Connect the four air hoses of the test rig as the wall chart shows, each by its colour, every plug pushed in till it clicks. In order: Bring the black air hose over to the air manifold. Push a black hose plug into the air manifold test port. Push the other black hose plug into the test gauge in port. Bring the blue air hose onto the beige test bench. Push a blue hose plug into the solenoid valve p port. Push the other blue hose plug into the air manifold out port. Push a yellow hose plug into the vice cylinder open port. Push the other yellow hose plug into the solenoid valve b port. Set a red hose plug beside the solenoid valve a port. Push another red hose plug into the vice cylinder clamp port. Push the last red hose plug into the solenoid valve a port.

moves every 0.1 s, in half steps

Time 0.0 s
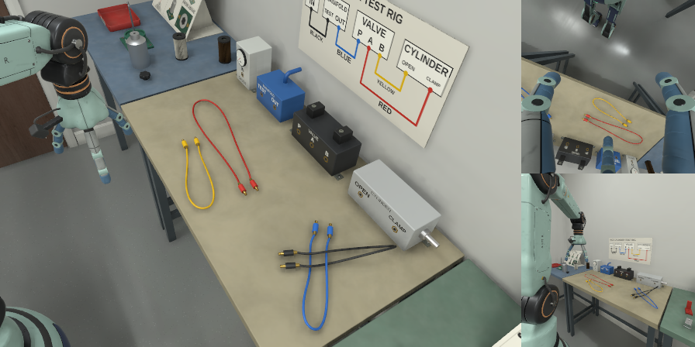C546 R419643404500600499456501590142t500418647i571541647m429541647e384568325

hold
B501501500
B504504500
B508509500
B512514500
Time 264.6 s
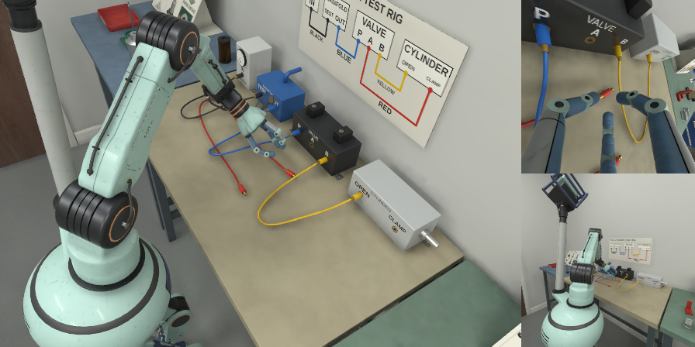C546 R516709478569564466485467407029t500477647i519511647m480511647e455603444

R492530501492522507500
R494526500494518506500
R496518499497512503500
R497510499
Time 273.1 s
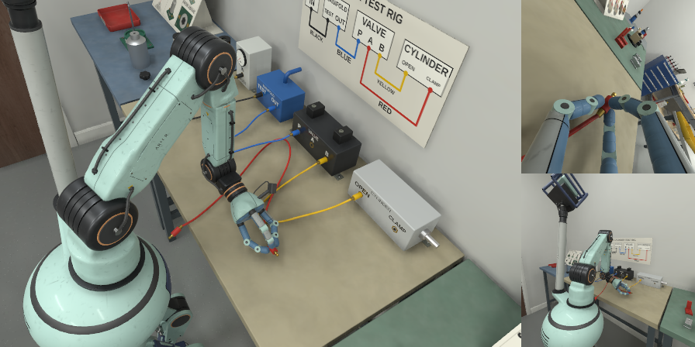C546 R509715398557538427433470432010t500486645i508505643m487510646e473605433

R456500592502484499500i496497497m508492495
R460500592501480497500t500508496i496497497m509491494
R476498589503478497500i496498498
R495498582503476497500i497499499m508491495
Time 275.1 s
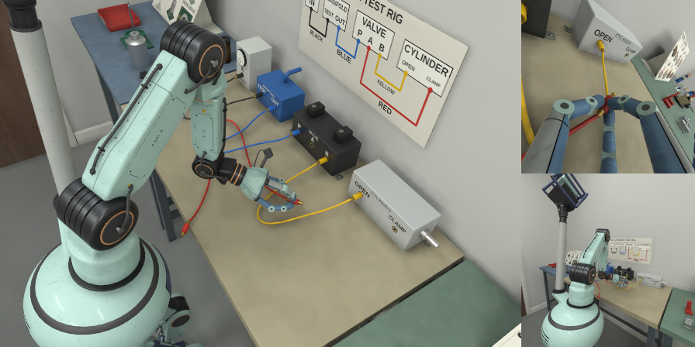C546 R527712431591537483489482402009t500485645i507504643m488509645e468602435

R536494517506462500500
R528494526506464500500i498499499
R521492535507464502500
R517494543507464502500
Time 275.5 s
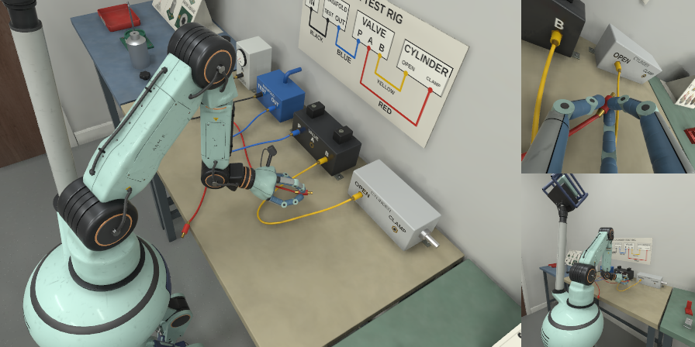C546 R532711438592538509515487402009t500486645i507504643m488509645e473600428

R514494548507462502500
R512496559506462504500
R508496567505464507500m508489494
R505498581505464509500
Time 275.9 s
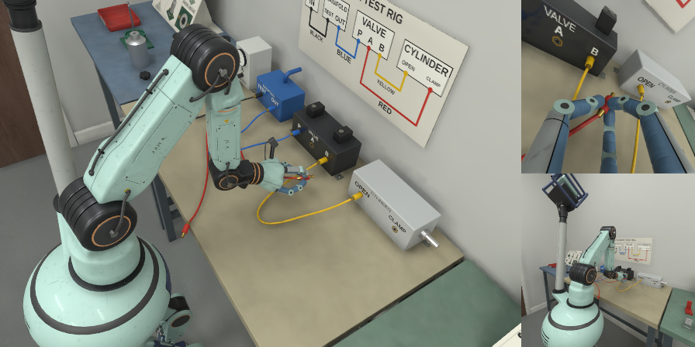C546 R534710453585541535541492409009t500486645i507504643m488509645e475599423

R504502590505464509500
R504506596502464512500
R506510595500466513500
R508514584500468513500
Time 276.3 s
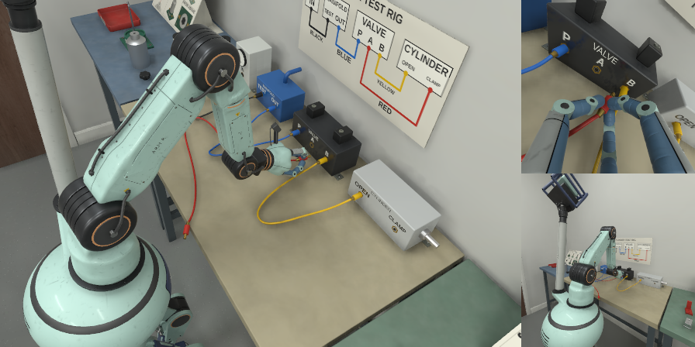C546 R535713474570546555563497422009t500486645i507504643m488509645e476599423

R508516571500472513500
R508514554499480509500i499499500m508488494
R506510540498486507500
R502506523499492504500
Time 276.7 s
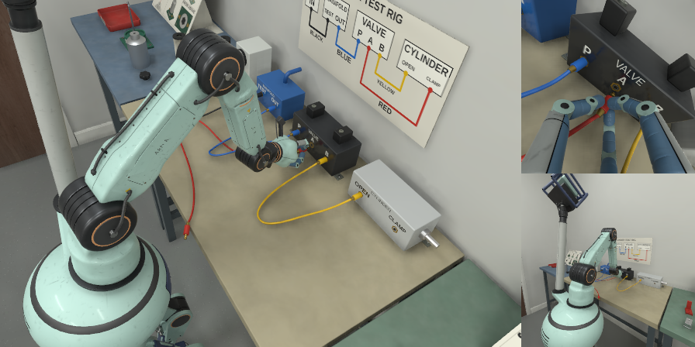C546 R536716485559551563573501431009t500486645i507503643m488509645e478601424

R501500508501496502500i501501500m507489494
R501500502t500507497i503502502m504490496
hold
Ri498499499m504492497
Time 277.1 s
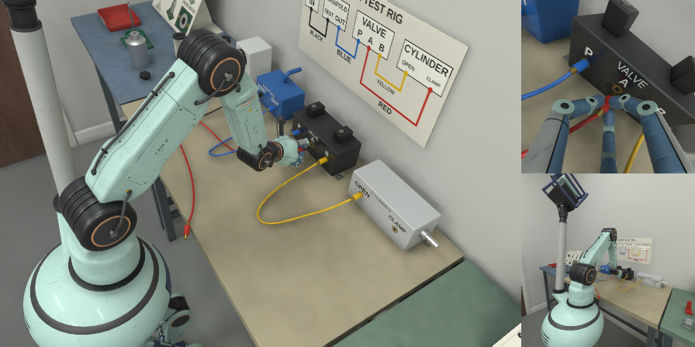C546 R536716485558551563573502432011t500485645i509505644m487509645e478602424

Rt500504498i500500499m501495498
hold
hold
hold
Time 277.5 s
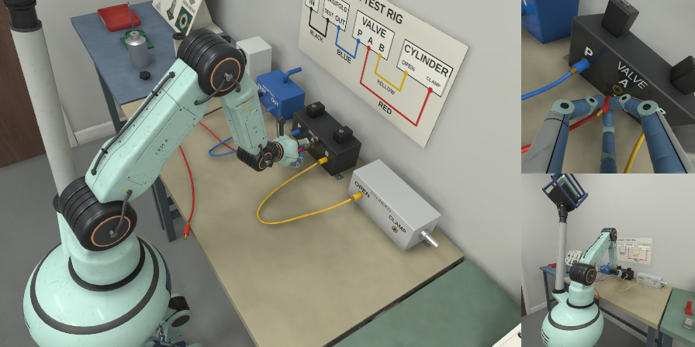C546 R536716485558551563573502432011t500485645i509505643m486509645e478602424

hold
hold
hold
hold
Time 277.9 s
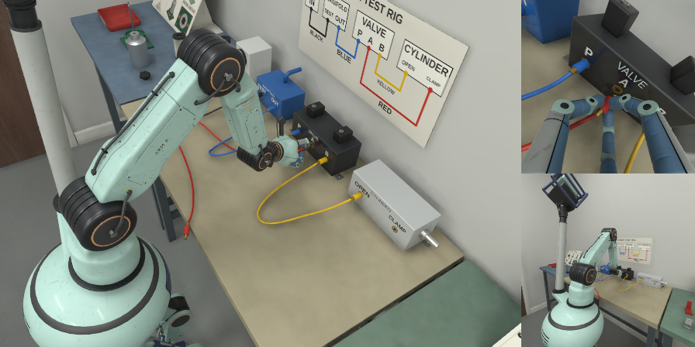C546 R536716485558551563573502432011t500485645i509505643m486509645e478602424

hold
hold
hold
R505498502498492505500m504496498
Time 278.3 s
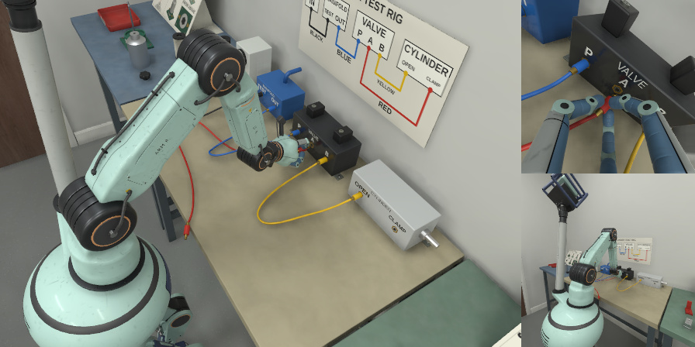C546 R536716485557552564574502433011t500485645i509505643m486509645e478602424

R510494505494484508500
R514494504493482511500m505495498
R511496502493484511500i501501501m504495498
R507496502496490506500i499500500m505495497
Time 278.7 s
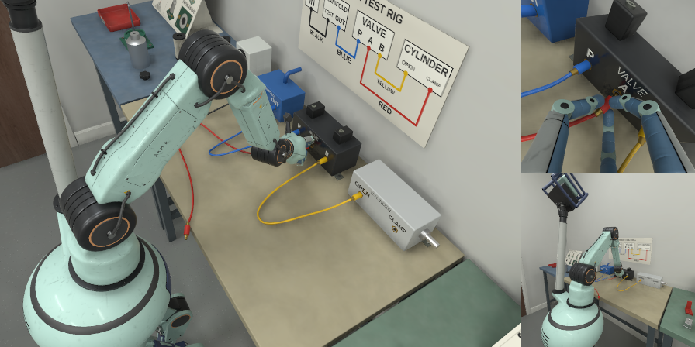C546 R538715486545558567581504442012t500485645i509505644m486509646e479600420

Ri500501500m504496498
hold
Ri499500500
Rt500505498i499499500m506494497
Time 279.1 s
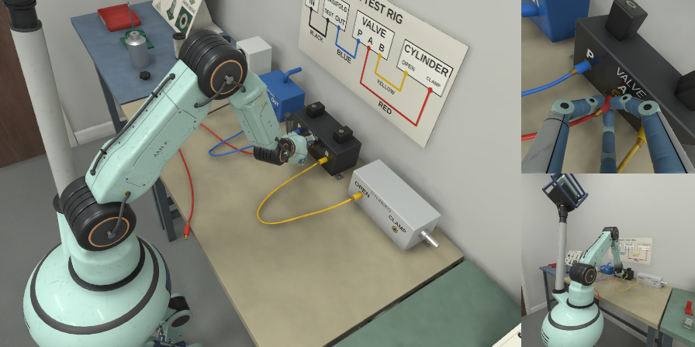C546 R538715486545559568582504442012t500485645i509506644m486509646e479600420

Rt500503499m504496498
Ri501500500
Rt500505498i500499500m505495498
Rt500506497i499499499m506495497
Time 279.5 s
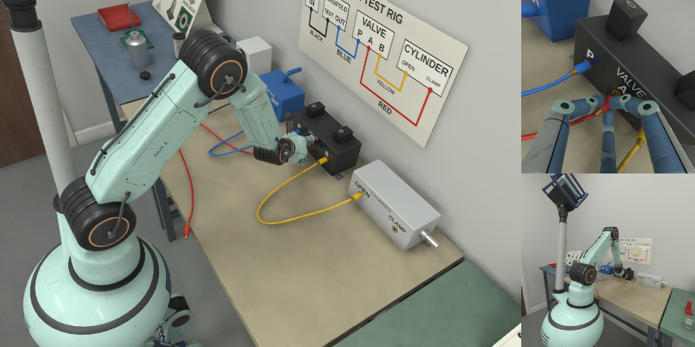C546 R538715486545559568582504442011t500485646i509505644m487509646e479600420

Rt500507497i497498499
Rt500507497m507494496
hold
Rm507493496
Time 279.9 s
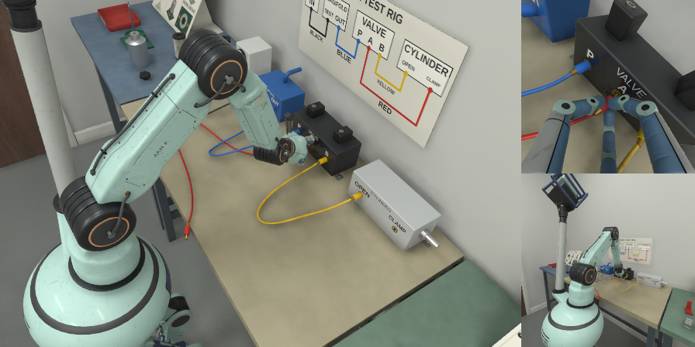C546 R538715486545559568582504442004t500489644i507504643m490507644e479600420

Rt500506497i497499499m507493496
Rt500500501i499500500m502499500
Rt500501500i497499499m503499499
Rt500498503i501501503m498502503
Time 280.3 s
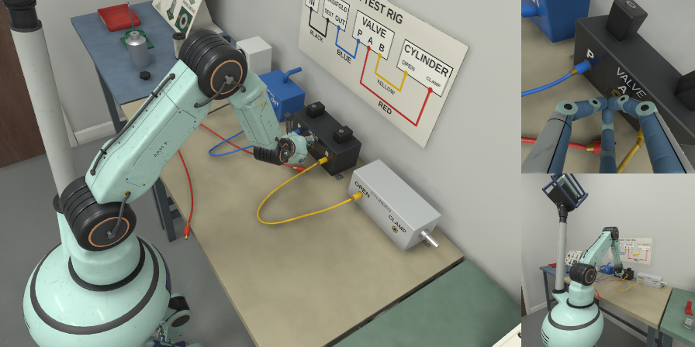C546 R538715486545559568582504442001t500491644i507504643m493504643e479600420

Rt500500502i501501503m499501503
Rt500500502i500500503
R500502500t500503501i498499501m502499501
R503508501t500504500i496498500m503498500
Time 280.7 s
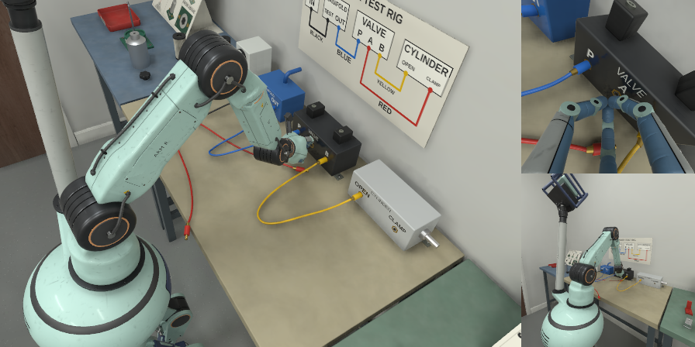C546 R538715486545559568582504442001t500491647i507504647m492505646e479600420

R503510501t500504500m504498500
R503508501t500504500m504498500
R503504501t500504498i494496497m505498497
R505502502503500501500t500508496i489493494m510494494
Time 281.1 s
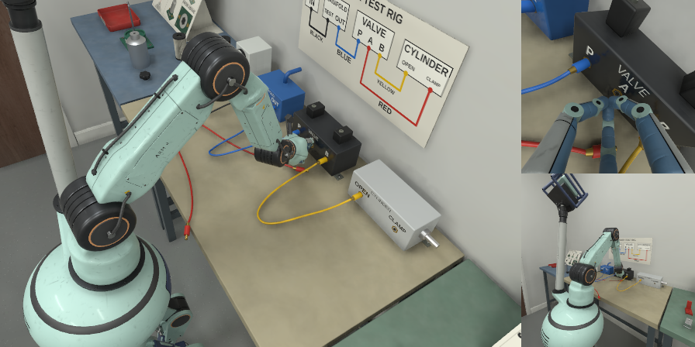C546 R539717487544559568582505442000t500493647i506504648m493504647e480601420

Rt500512493i484490489m515491490
hold
Ri485491490m514492491
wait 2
R494498496t500510494i486492491m513493492
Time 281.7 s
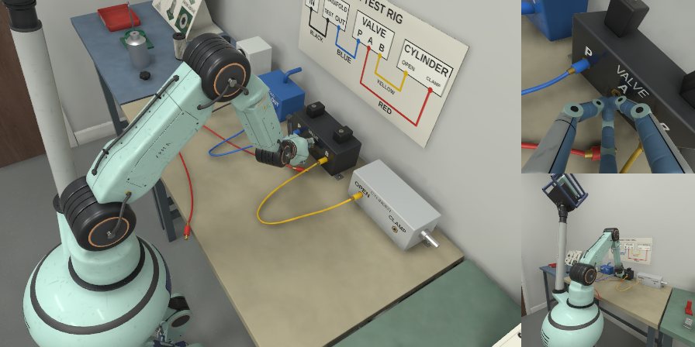C546 R539717487544558568582506442000t500493647i505503647m494503646e481602420

R485492493t500504497i493496495m506497496
R475478488497506499500t500489500i509505499m491505500
R469466483494514496500t500485500i514508499m487508500
R466458482492520494500t500486500
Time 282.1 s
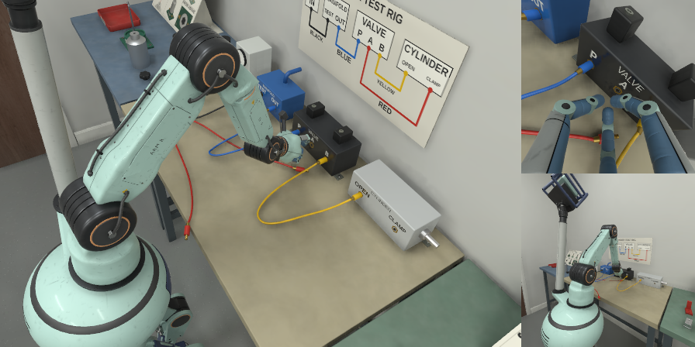C546 R534711483550559563577502437017t500482646i513508646m486508646e476596419

R465460485492524494500i509505501
R470466487491524493500t500497500
R475472490489526493500
R478480493488526496500
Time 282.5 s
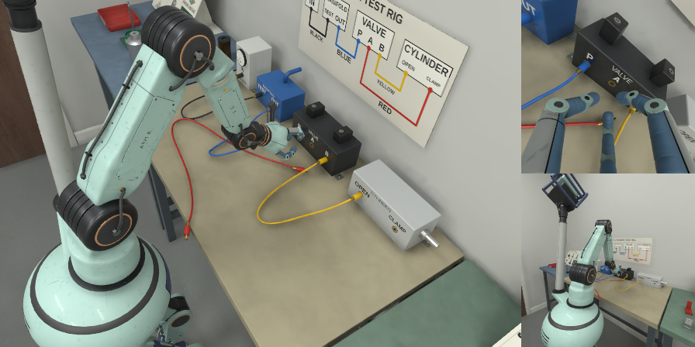C546 R528704480564560549564494424028t500477646i519511647m481511647e465589419

R481486494488528496500
R486490496486528496500
R489494498486528496500
R489498499487528498500
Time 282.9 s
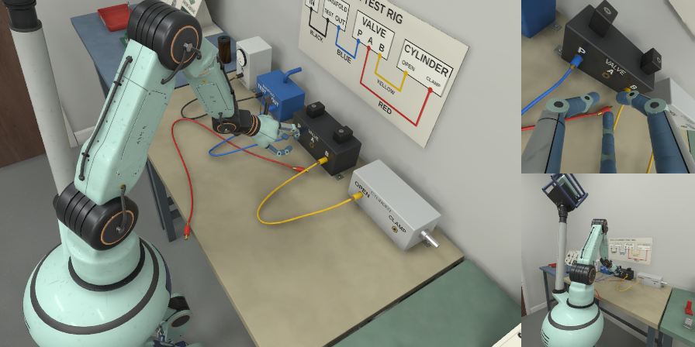C546 R525702479573562528547484413029t500477646i519511647m481511647e459587423

R491502499487528498500
R493508498487528500500
R494512500487528500500
R496516501487528500500
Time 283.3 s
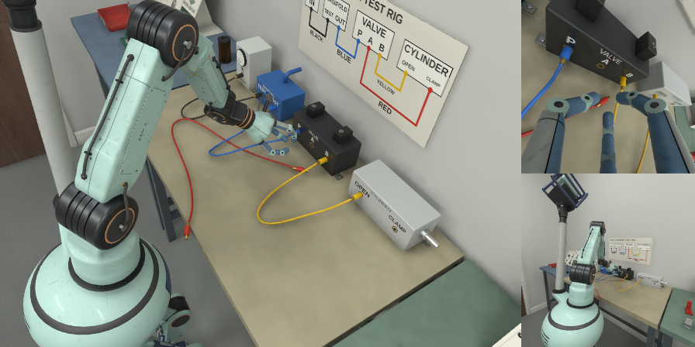C546 R524703478577563507529475408029t500477646i519511647m481511647e456590429

R496520499486528503500
R496524499487526505500
R494530502489526504500
R496532499491522503500
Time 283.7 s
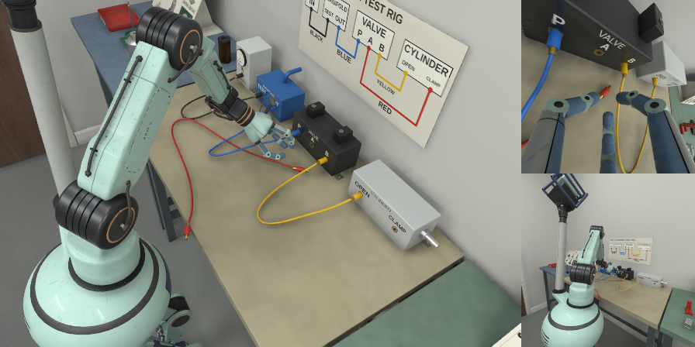C546 R523709477575565486511467406029t500477646i519511647m481511647e457597438

R496532499491518503500
R496528499492514503500
R496522499497510503500
R497512499499506503500
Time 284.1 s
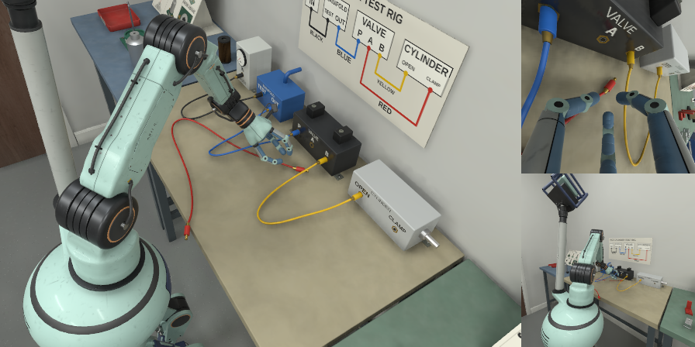C546 R522715477571566476503463407029t500477646i519511647m481511647e458603443

R499504498
R502502499
hold
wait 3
R508500497
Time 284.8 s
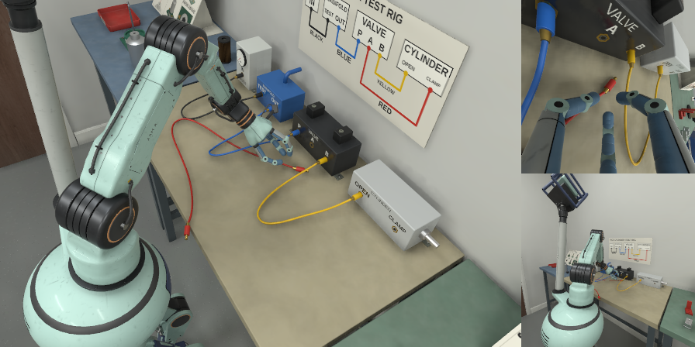C546 R522715477571566475503462407029t500477646i519511647m481511647e459604443

R516502492
R520504491500498500500
R522504490500496500500
R522506490500494500500
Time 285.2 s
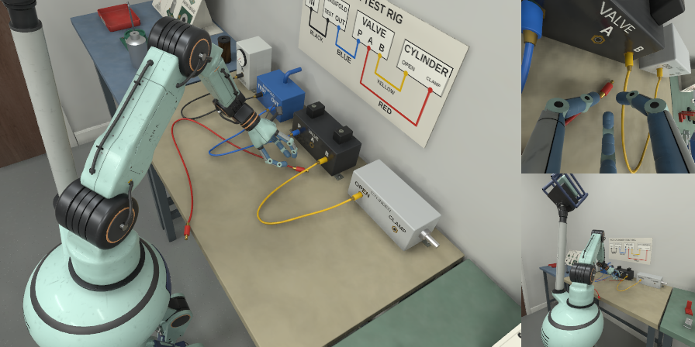C546 R526716475571566476503462407029t500477646i519511647m481511647e461604442

R522506490499494498500
R519506493499494498500
R517508494500494500500
R515508495500494500500
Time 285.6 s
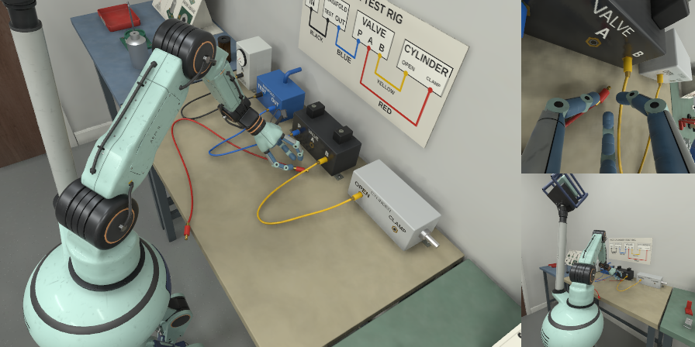C546 R531717473573565479508462408029t500477646i519511647m481511647e463605441

R515508495
R511510496500498500500
R510510499
R506510500
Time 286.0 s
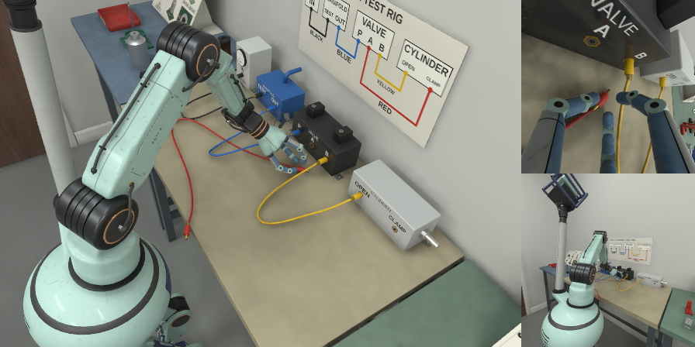C546 R533719473573565481510462408029t500477646i519511647m481511647e465606441

R502510499
R500512500
R500516500
R500518500
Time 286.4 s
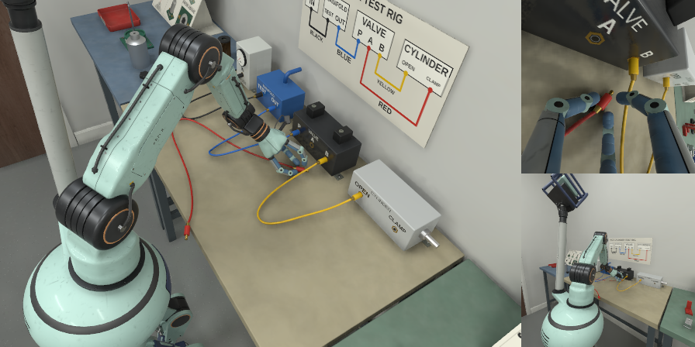C546 R534722473573565481510462408029t500477646i519511647m481511647e466608442

R500516500t500504500i497499500m503498500
R499512498t500502499i496498498m504497498
R499512498t500504498i491495496m508494496
R499512498t500506498i489493495m510493495
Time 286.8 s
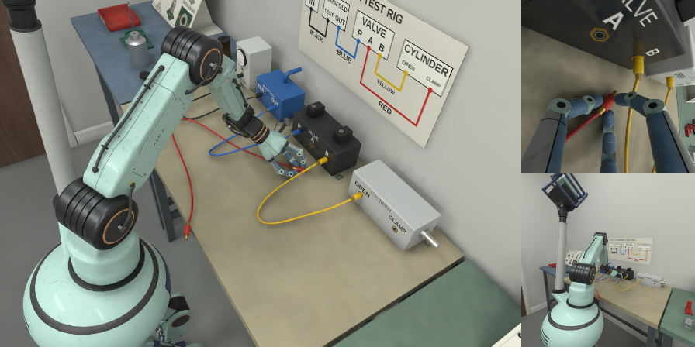C546 R534724473573565481510462408018t500483644i515509645m486510645e466610443

R499510498t500504499
Ri495497498m506494497
hold
hold
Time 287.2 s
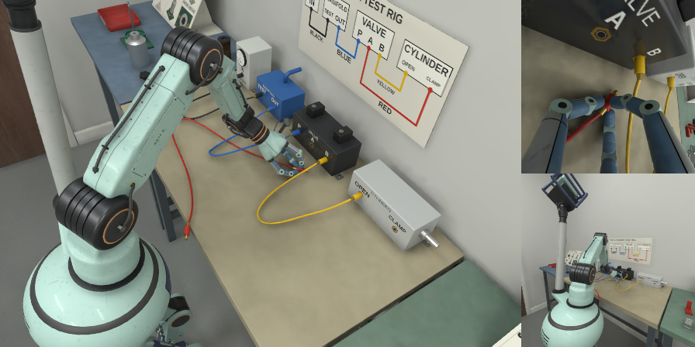C546 R534724473574565481510462408012t500485643i510506643m487510644e466610443

R499502498499500498500t500503500i495497498m507492496
R497498499498500494500t500503499i495497497
R496496499495500487500t500504499
R494498502493500479500t500505498i497499499
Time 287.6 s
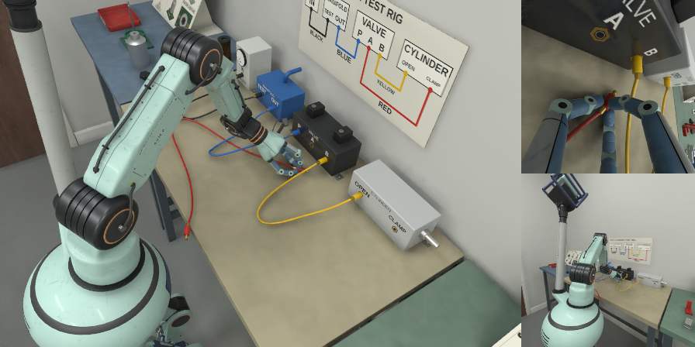C546 R533724473577561480508461408010t500484645i507504642m488509644e465611445

R493496505493500475500i502502502m504494498
R493496505493500475500i502501502
R492496503494500477500t500505498m503494498
R492494503495500480500i498499499m504493497
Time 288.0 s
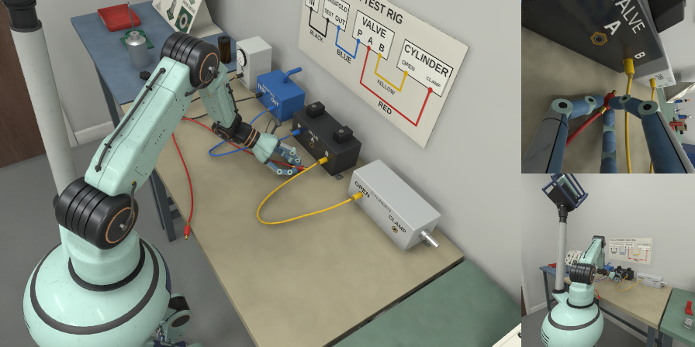C546 R532722473587545478500456410011t500484645i509505643m488509645e463616450

R491488505496500489500t500502500i502501501m500495499
R491484505498500494500
R493488505499500496500
R495494504t500504498i500500501m503496498
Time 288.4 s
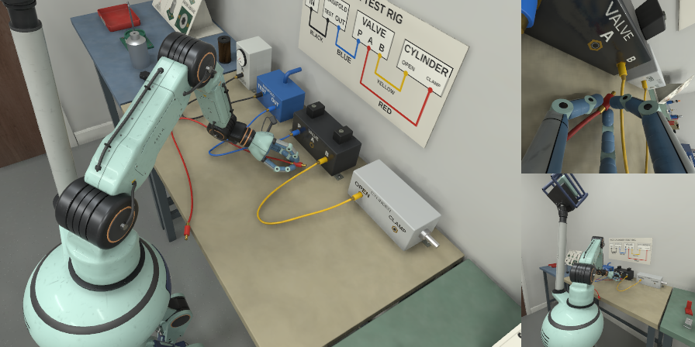C546 R530719475589539477498454411013t500483646i510506644m486508646e462617451

hold
hold
hold
R501496502504492501500
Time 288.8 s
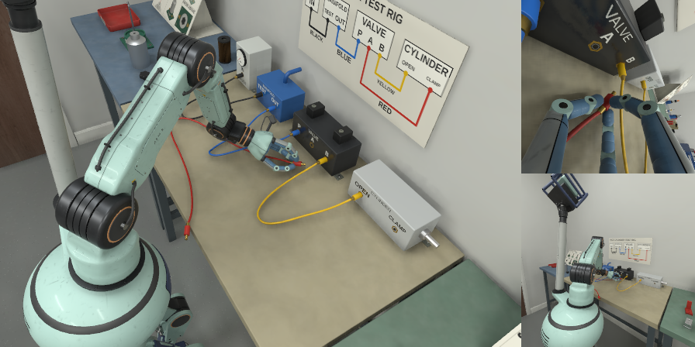C546 R530719475589539477498454411013t500484645i509505645m486508646e461617451

R499494504510484503500
R502492506513478502500
R503490509516472503500
R503492509517470505500
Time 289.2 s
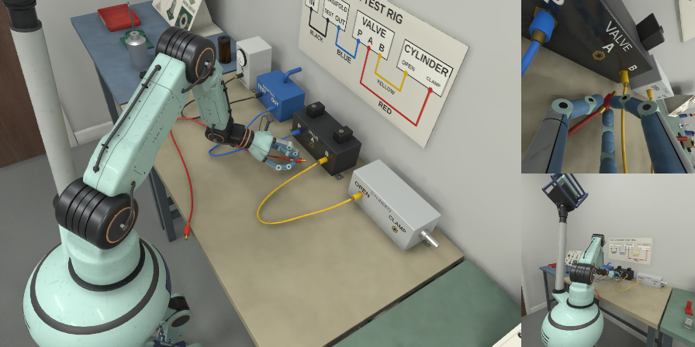C546 R530718477591541492510461409012t500484645i509505645m486508646e462611447

R505494509517470505500
R506496511516468503500i499500499m504497498
R508496510516468503500t500505499i499499499m505496498
R510496509517470505500t500506498i497498498m506495497
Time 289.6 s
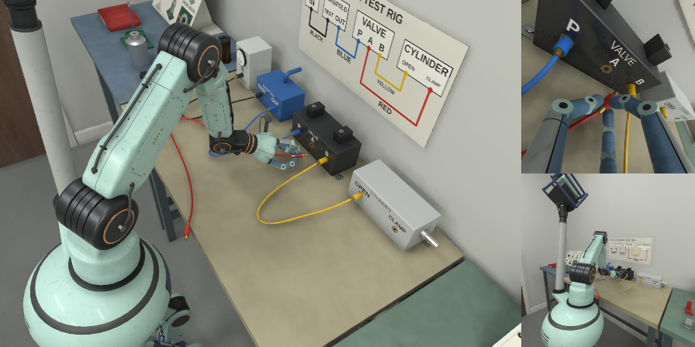C546 R532717480587544522535474410012t500484645i509505644m487508646e466606441

R510498509517468505500t500507497i497498498m507494496
R510500511518468502500t500507496i496498497m508493495
R512500511518470502500t500508496i496498498m509492495
R512502511516470503500t500509495i495497497m511491494
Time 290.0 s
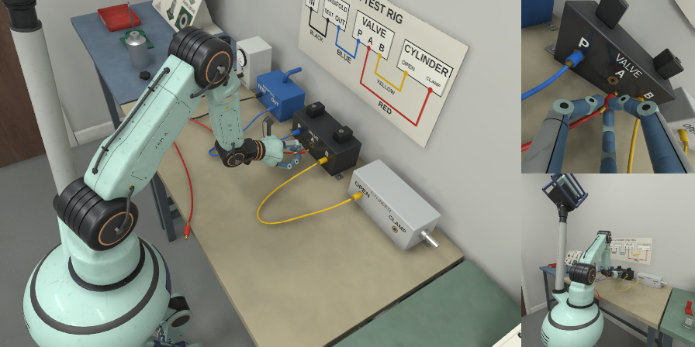C546 R533716483578542546556487418009t500485645i507504642m487509645e473606435

R511502509514472504500
R509502507511478502500i496498498
R508502506507484502500t500507497i497498499
R506502504504492501500t500503499m507497496
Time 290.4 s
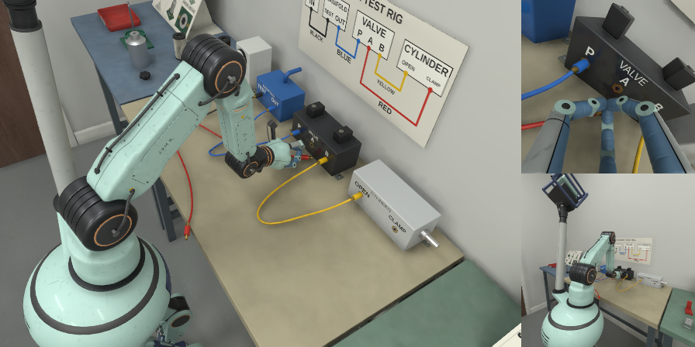C546 R535717485568539562569495427000t500490642i505502641m492503643e479608430

R503500501503496501500t500503499
Rt500497504i504503505m499502504
R500500500
Rt500499503i502502504m500501503
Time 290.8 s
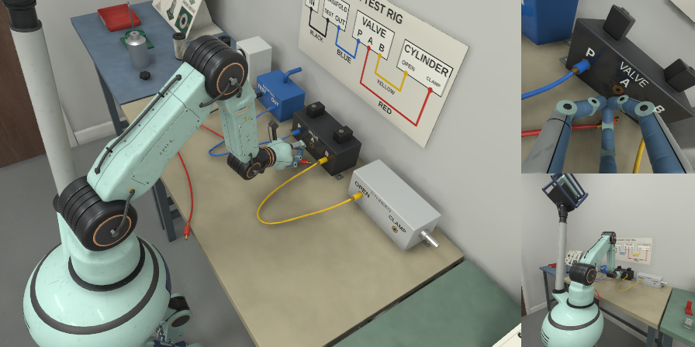C546 R535717486567539563570496429002t500489645i506503644m492504645e479608430

Rt500503501i498499502m504498501
Rt500505500i497498501m505498500
Rt500505500i496498500m505498500
Rt500497500i503502499m496503499
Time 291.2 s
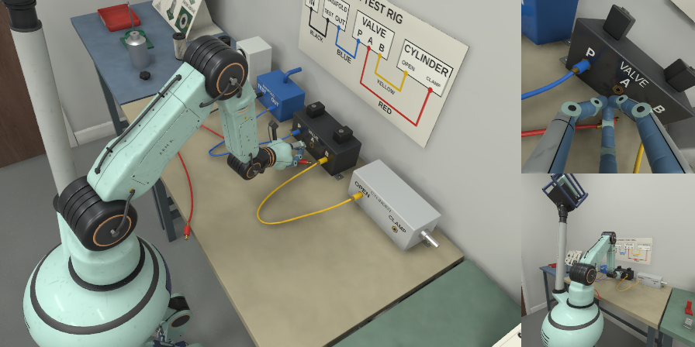C546 R535717486567539563570496429000t500491647i507504648m493504648e479608430

R494496496
R484490491500502500500t500497499m496502499
R471480483499510503500t500488500i511507500m489506500
R458470476499520503500
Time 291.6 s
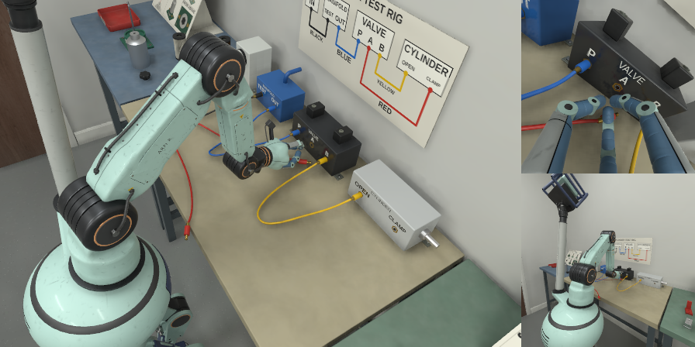C546 R532715483569540561568496426011t500486647i511506646m488507647e477605429

R445466470498530505500
R440466466496536506500t500497500
R439470464496536508500m498501500
R441476465498536507500i501500500
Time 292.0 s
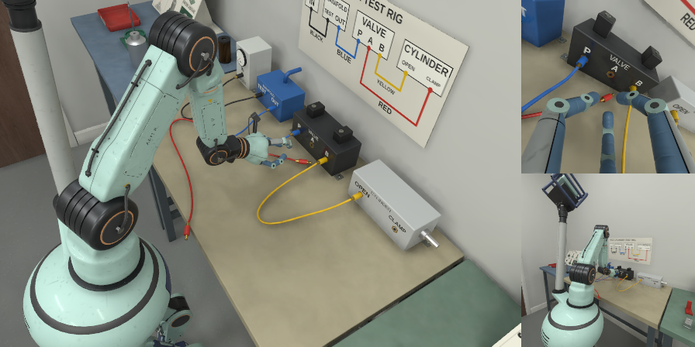C546 R520708476579544542549497413029t500477647i519511647m481511647e463595431

R444480467496538508500
R444482467496538508500
R442484467498538507500
R445488468499536509500
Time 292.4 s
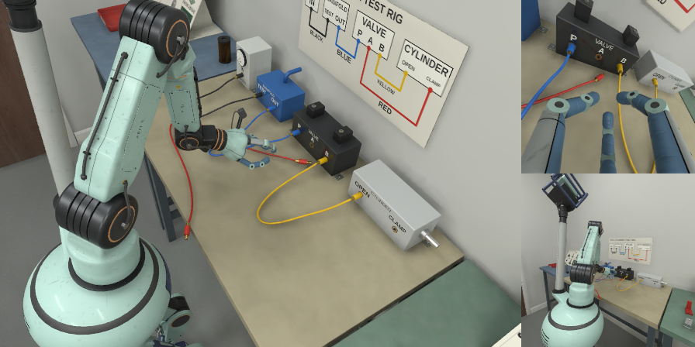C546 R508703467585548519523497403029t500477647i520511647m480511647e451589432

R447492470499536509500
R447494470499538509500
R447494470501538508500
R447496470501538508500
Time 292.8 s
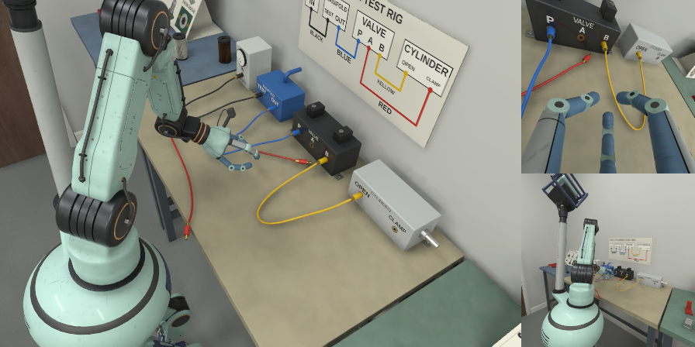C546 R496702460584553496497498400029t500477647i520511647m480511647e443586431

R449500469501536508500
R450500471501536508500
R452502470501538508500
R452504470503538508500
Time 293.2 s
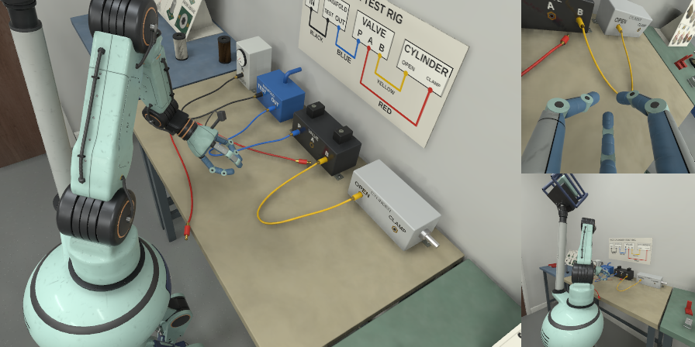C546 R485702452577558475470498404029t500477647i520511647m480511647e438586432

R452504470503538508500
R452506470503536508500
R452510470505538507500
R454510471505538507500
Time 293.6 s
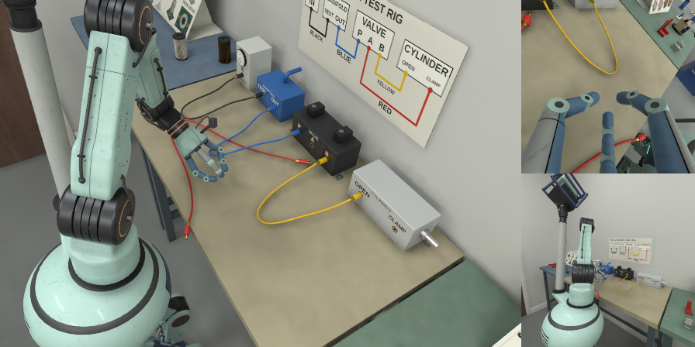C546 R474703445565563457446499416029t500477647i520511647m480511647e436586433

R454512471505536507500
R453516470505536507500
R453518470505538507500
R454520471504538505500
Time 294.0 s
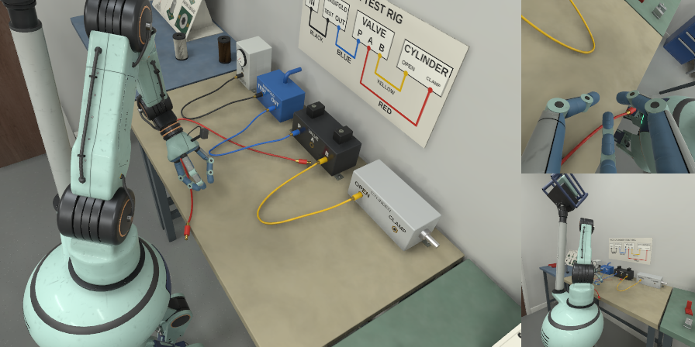C546 R463706437549567444425499434029t500477647i520511647m480511647e436586434

R456522471506536504500
R456524471506536504500
R459526472506534504500
R464528475506530504500
